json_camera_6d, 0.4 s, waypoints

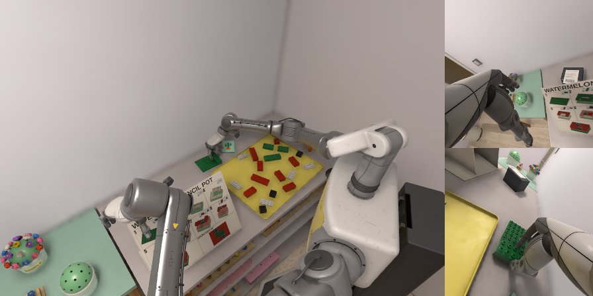R -44 46 1547, 1 73 68, -87 34 -35, 15, tips 15 27 134, 19 69 135, 7 48 67, -11 46 60. L -254 217 762, 1 73 68, 91 27 -31, 104, tips 9 10 133, 25 -112 135, 6 -113 135, -11 -113 131. Base. Camera 1913, -1 -73 -68
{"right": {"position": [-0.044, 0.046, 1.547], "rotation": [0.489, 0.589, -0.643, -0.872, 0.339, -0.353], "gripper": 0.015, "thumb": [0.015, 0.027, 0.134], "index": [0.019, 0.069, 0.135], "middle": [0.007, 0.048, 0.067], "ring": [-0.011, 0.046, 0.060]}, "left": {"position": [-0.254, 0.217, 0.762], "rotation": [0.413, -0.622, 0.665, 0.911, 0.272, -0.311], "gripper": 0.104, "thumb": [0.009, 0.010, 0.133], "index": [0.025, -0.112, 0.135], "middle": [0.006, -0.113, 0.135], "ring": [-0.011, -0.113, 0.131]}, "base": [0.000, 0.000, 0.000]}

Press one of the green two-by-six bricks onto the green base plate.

{"right": {"position": [-0.043, 0.046, 1.547], "rotation": [0.490, 0.589, -0.643, -0.872, 0.341, -0.352], "gripper": 0.018, "thumb": [0.015, 0.026, 0.134], "index": [0.016, 0.070, 0.136], "middle": [0.007, 0.048, 0.067], "ring": [-0.011, 0.045, 0.061]}, "left": {"position": [-0.255, 0.217, 0.762], "rotation": [0.413, -0.622, 0.665, 0.911, 0.273, -0.310], "gripper": 0.104, "thumb": [0.009, 0.010, 0.133], "index": [0.025, -0.112, 0.135], "middle": [0.006, -0.113, 0.135], "ring": [-0.011, -0.113, 0.131]}, "base": [0.000, 0.000, 0.001]}
